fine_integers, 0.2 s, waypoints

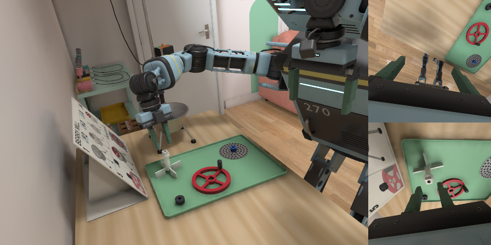R 608 -293 989, 0 26 -97, -100 0 0, 36. L 414 124 1185, 0 0 -100, 0 -100 0, 110. Base. Camera 933 425 1442, -45 -77 -45, -82 56 -14
60769,-29272,98863,-20812,20861,2755,3600,41413,12416,118526,31405,13,-7,11000,0,0,0

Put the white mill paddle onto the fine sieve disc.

60769,-29272,96864,-20812,20861,2755,3600,41409,12395,118527,31406,14,-13,11000,-10,-7,-1
